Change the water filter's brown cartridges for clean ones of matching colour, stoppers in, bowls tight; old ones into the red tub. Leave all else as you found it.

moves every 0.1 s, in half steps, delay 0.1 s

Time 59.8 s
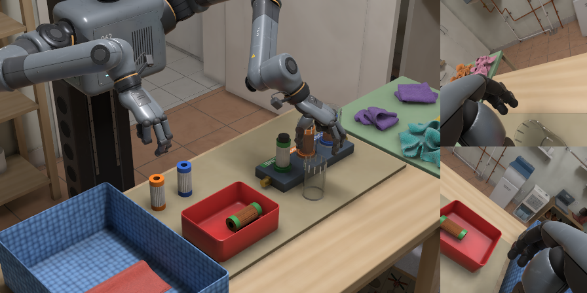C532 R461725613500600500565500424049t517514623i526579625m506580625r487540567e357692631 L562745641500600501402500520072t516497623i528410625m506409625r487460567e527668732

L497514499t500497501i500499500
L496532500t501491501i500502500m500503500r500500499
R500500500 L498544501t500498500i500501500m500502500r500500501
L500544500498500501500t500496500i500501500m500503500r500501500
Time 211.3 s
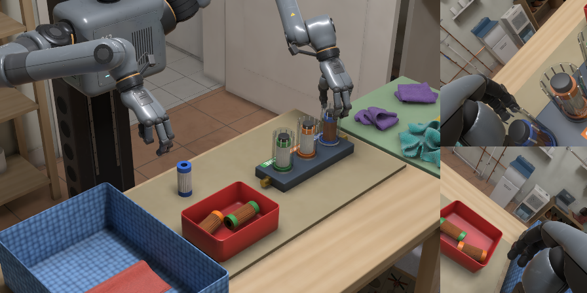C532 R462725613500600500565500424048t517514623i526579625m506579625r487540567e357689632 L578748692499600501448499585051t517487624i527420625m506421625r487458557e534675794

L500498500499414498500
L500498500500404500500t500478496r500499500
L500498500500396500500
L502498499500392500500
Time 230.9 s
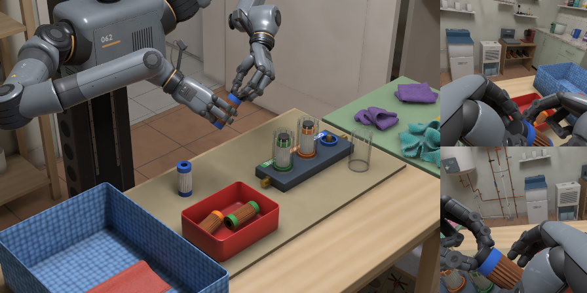C532 R503728656561569538552501415045t517518623i526579625m506579625r487540566e379707625 L514718661440571462447500585019t516471623i525436625m506435625r486457556e534672790

hold
hold
Rt500505501i500495500m500495500
hold
R500500500t500505500i500495500m500495500
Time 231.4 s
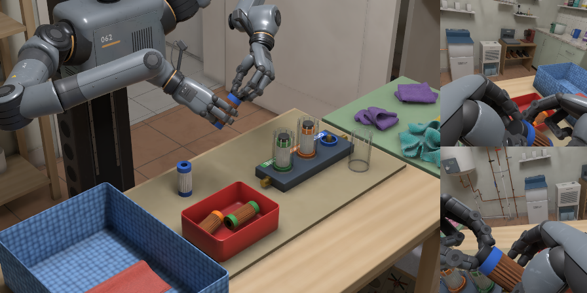C532 R503728656561569538552501415049t517514623i527580625m506580625r487540567e379707625 L514718661440571462447500585019t516471623i525436625m506435625r486457556e534672790

Rt500505500i499495500m500495500
Ri499495500m500495500
Rt500504500i499495500m500495500
Rt500507498i500496499m500497499
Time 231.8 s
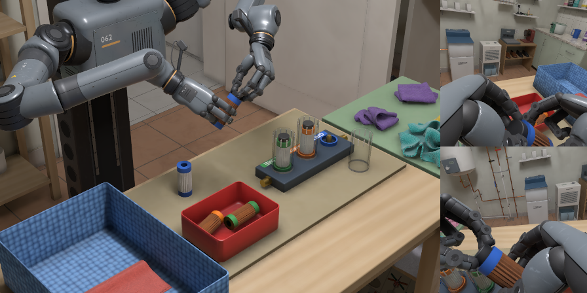C532 R503728656561569538552501415036t517520624i526573625m506573625r487540567e379707625 L514718661440571462447500585019t516471623i525436625m506435625r486457556e534672790

Rt502525493i499488497m500489496r500500498
Rt504540484i498480494m500482492r500500497
Rt505543481i498478493m500480491r500500497
R497502499t506543481i498476492m500478491r500500497 L503496503
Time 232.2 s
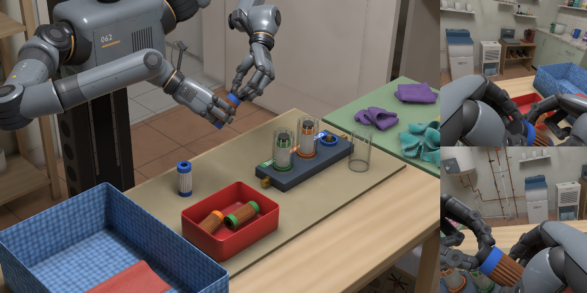C532 R503728656561569538552501415032t517523623i526571625m506571624r487540565e379707625 L514718661440571462447500585019t517471623i525436625m506436625r486457556e534672790

R492508495r500500497 L509490507
R486514492r500500497 L516482509
R483520489r500500497 L519476510
R486518491 L517478511
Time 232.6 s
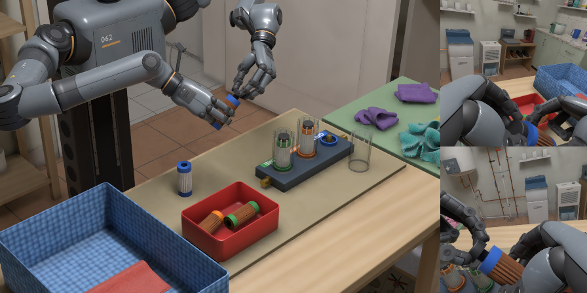C532 R502729656561569539553501415030t517524623i526570625m506570624r487540561e377708625 L514717662440571462447500585019t517471623i525436625m506436625r486457556e533672791

R486516491r500501497 L516478509
R484514474497498503500 L511484506
R479512450495498508500 L501490502
R478508425489496517500r500501499 L479502491504502494500
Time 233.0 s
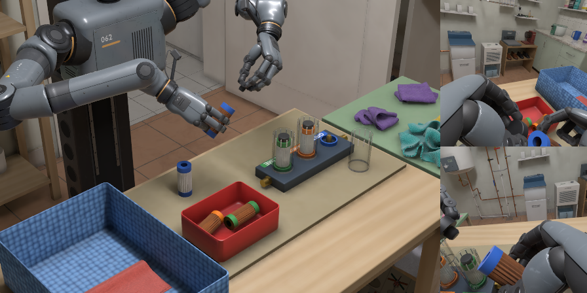C532 R499734652560570538553501415030t516524623i526570625m506570624r487541557e372708626 L518712664440571462447500585019t517471623i525436625m506436624r486457556e532672794

R479502405483494528500 L452518476509506486500e505478462
R481496394479492534500 L433532464514508475500
R483496393477492535500 L419542456519510465500
R485494394475492535500 L414550454521512460500
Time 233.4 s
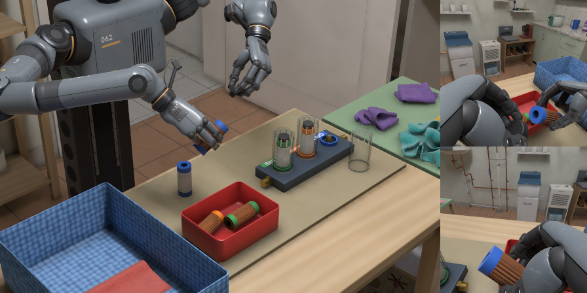C532 R494735632545584531556501417030t516524623i526570625m506570624r487542557e370703626 L510715660447579469450500587019t517471623i525436625m506436624r486457556e534668786

R485492394473492536500 L409554453520512458500
R486490396474492533500 L413556456520512456500e477464367
R488492395474492533500 L416562459519514454500e460466363
R487492400475492531500 L424568463517512459500e451478371
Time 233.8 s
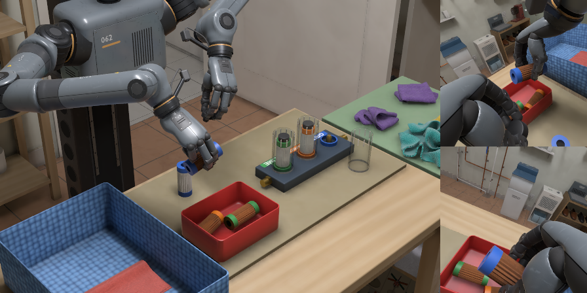C532 R490734608519597516561501421030t516524623i526570625m506570624r487542557e376699625 L492727650473595488458500591019t517471623i525436625m506436624r486457556e532661759

R489492410479494523500 L437570469513510467500
R492492428484496515500 L456560480508508476500
R495494455 L478542493504504488500
R498496477496500501500 L494524500
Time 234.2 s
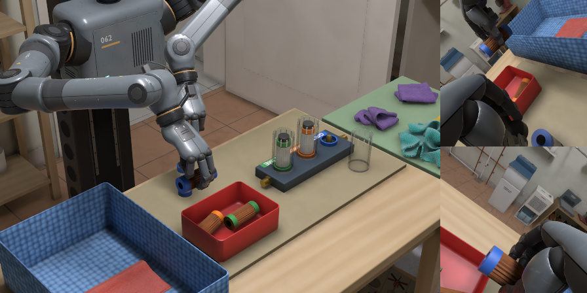C532 R487733588501600502565501424030t516524623i526570625m506570624r487542557e384696624 L479742643499600500465500594019t517471623i525436625m506436624r486457556e522659735

hold
hold
hold
hold
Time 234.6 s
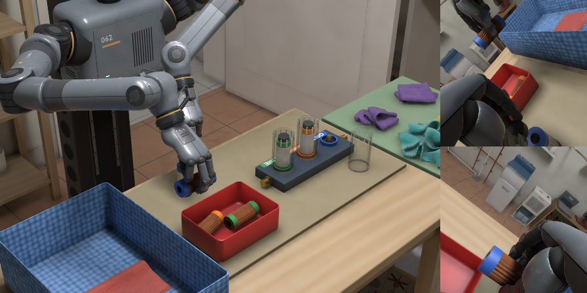C532 R487732585500600500565500424030t516524623i526570625m506570624r487542557e384696624 L478745643500600500466500594019t517471623i525436625m506436624r486457556e522660732

L497516499498500501500
L497532497496500501500
L497536499496500501500
L499530498e502516489
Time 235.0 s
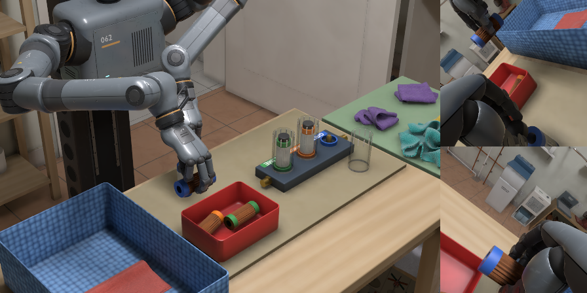C532 R487732585500600500565500424030t516524623i526570625m506570624r487542557e384696624 L478749643499600499466501594019t517471623i525436625m506436624r486457556e523663731

L500524500498500501500e501510491
L498518501
L498516501
L500516500
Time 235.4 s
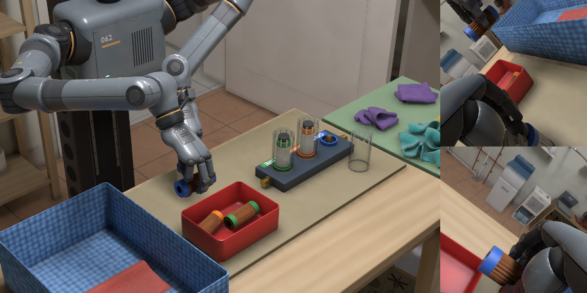C532 R487732585500600500565500424030t516524623i526570625m506570624r487542557e384696624 L477754642499600498466502594019t517471623i525436625m506436624r486457556e523666729

L501520502t508458479
L501524502
L500528500
L500528500
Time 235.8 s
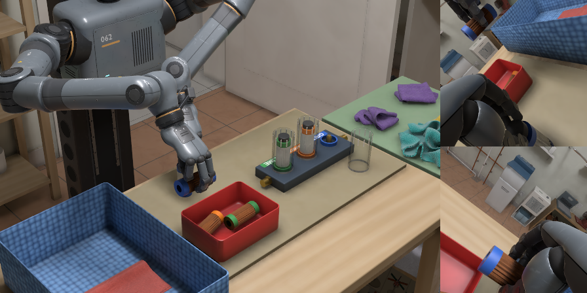C532 R487732585500600500565500424030t516524623i526570625m506570624r487542557e384696624 L477756642499600497466503594019t517472623i525436625m506436624r486457556e524667728

L500524500
Lt505458479m500521490
hold
hold
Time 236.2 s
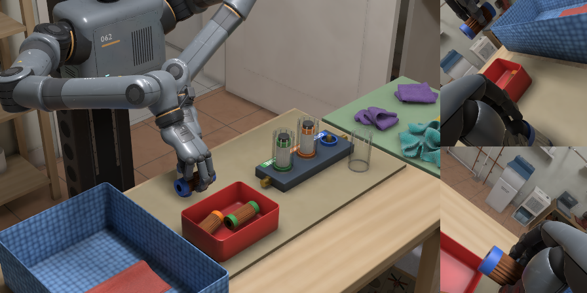C532 R486732585500600500565500424030t516524623i526570625m506570624r487542557e384696624 L477757642499600496466503594019t517472623i525436625m506436624r486457556e524668727

hold
L501512502
L501500502
L502484499
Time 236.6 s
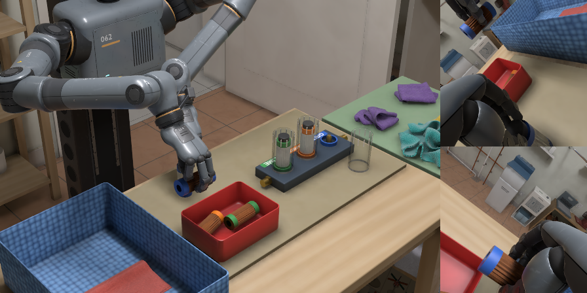C532 R486732585500600500565500424030t516524623i526570625m506570624r487542557e384696624 L477757643499600497465503594019t516471623i525436625m506435625r486457556e524668728

L503460501e494470517
L506426504e491452531
L512404508499498498500e491448544
L527396515499494498500e497450559
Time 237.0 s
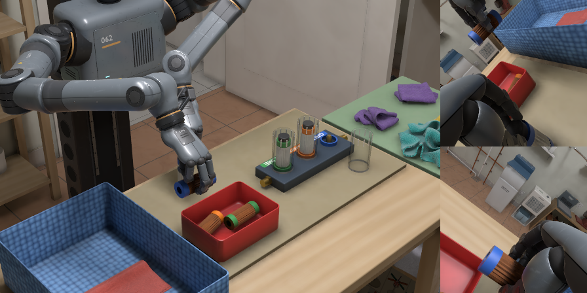C532 R487733585500600500565500424030t516524623i526570625m506570624r487542557e384696624 L478748642499600498466502594019t516471623i525437625m506435625r486457556e523662732

Rt507542481r500501500 L544396520502492499500e503456570
L559404526502492499500e508466576
L571414535502490499500e512478581
L582424539502488499500e516492582
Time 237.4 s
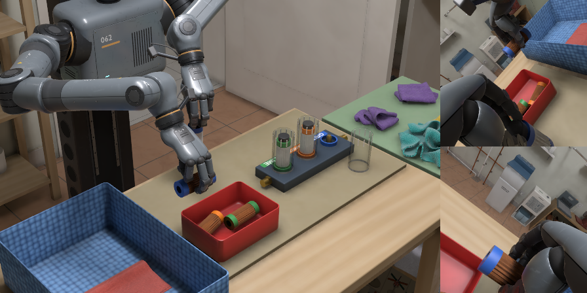C532 R487732585500600500565500424030t517524623i526570625m506570624r486543556e384696624 L487726647499600498461502592019t515471623i525437625m506435625r486457556e523653747

L589434543500488500500e516502582
L596448544500490500500e516508580
L600458547502490499500
L602466549501488497500
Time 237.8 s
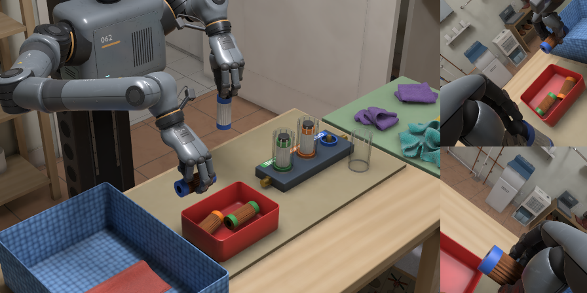C532 R487732585500600500565500424030t517524623i526570625m506570624r486543557e384696624 L506712657499600498453502588019t515471623i525437625m506435625r486457556e527653765

L604476548501488497500
L605486550502490499500
L605492552502490499500e504526556
L605502552502488499500e502526551
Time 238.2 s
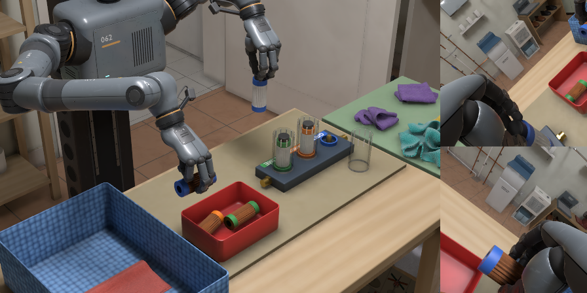C532 R487732585500600500565500424030t517524623i526570625m506570624r486543557e384696624 L529706668499600498446501584019t515471623i525437625m506435625r486457556e530659780

R501500502 L605510550502488499500e502528544
R508506510 L602522549502490499500e502530540
R517516521 L601530547499490498500e503530535
R530532538 L597544546499488498500e503528529
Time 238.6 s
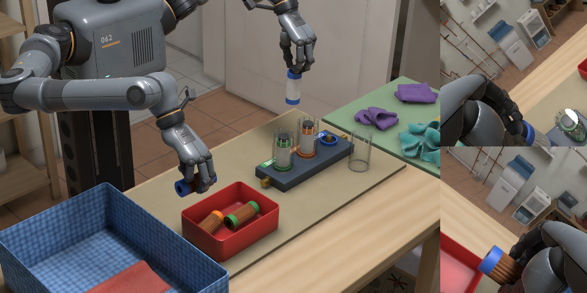C532 R487733586500600500565500424030t517524623i526570625m506570624r486543557e385697624 L552709679499600499440500580019t515471623i525437625m506435625r486457556e530665790

R541544551500498500500 L590560545502488499500
R549556561 L579576538502490499500t508458479m500522489
R550560562500498500500 L563586530500492500500
R543562556501496502500 L540584521
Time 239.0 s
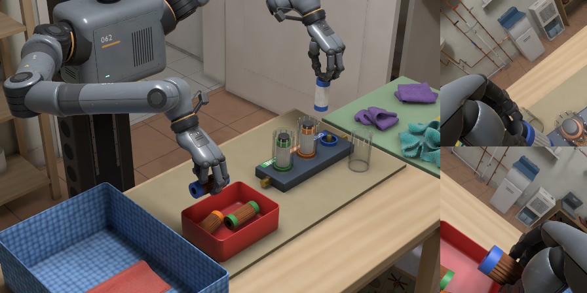C532 R496742596500600500566500424030t517524623i526571625m506570624r486543557e390699624 L571722689500600500433500574019t516471623i525437625m506435625r486457556e531671795

R534558545 L521574511499498498500
R520544529 L506550504
R509528514 L500524500
R501514504
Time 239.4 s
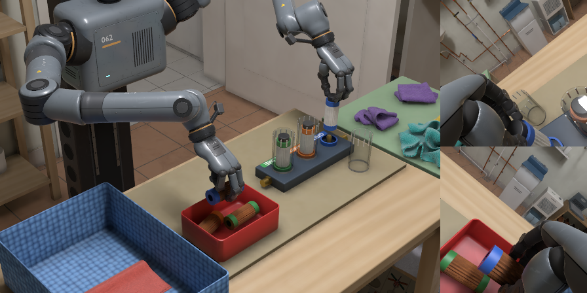C532 R503755606499600500567501426030t517524623i526571625m506570624r486543557e397704624 L578738692500600500431500573019t516471623i525437625m506435625r486457556e532675796

R498504501 L498500501
hold
hold
R500516504 L498512501
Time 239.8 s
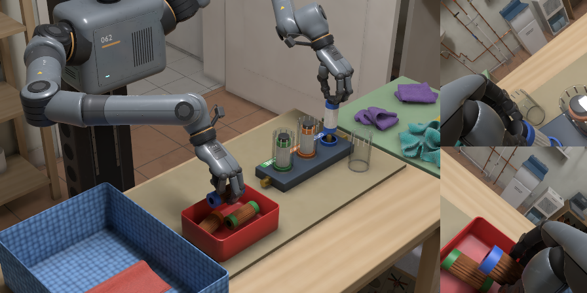C532 R504757607499600500567501426030t517524623i526571625m506570624r486543557e397705625 L578739692500600500431501573019t516471623i525437625m506435625r486457556e533675795

R500532504499500498500 L497526499498500501500
R500534504 L499528498
R499528503 L500526500
R499526503498498501500 L498524501
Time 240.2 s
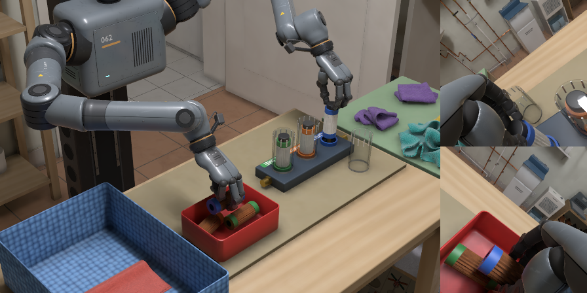C532 R504762607500600500567500426030t517524623i526571625m506570624r486543557e397707625 L577743692500600499431501573019t516471623i525437625m506435625r486457556e533676795

R500522500 L498522501e502498493
R500512500 L500520500e502496493
L500518500
L498512501
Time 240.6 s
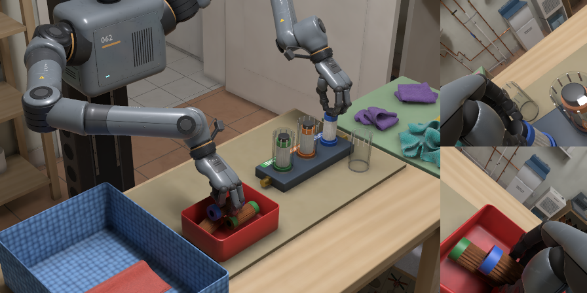C532 R504767607500600499568500426030t517524623i526570625m506570624r486543557e397709625 L578749692500600499431501573019t516471623i525437625m506435625r486457556e534676794

hold
hold
hold
Rt502523494i499487497m500489497 L501504502t504477492i499512496m500512495
Rt500499500i500499500m500499500 L501502502t500499500i500501500m500501500
